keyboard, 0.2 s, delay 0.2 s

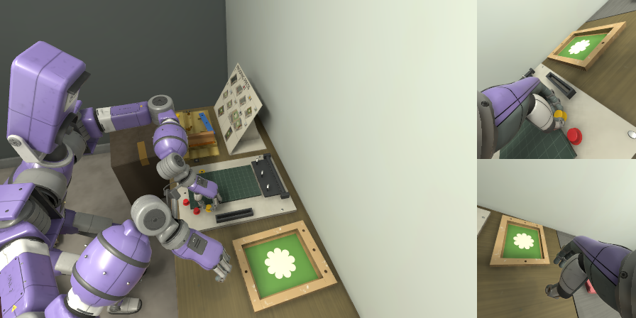R -72 633 262, 0 100 0, 95 0 -30, 47, tips 15 16 124, 21 78 125, 4 78 126, -12 79 122. L -111 783 535, 0 100 0, -100 0 3, 13, tips 15 -32 124, 24 -60 125, 6 -61 125, -10 -42 56. Base. Camera 822, 0 71 71, 100 0 0

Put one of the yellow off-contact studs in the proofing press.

L> x13 thumb 0 7 3 index 0 -2 1 middle 0 -2 1
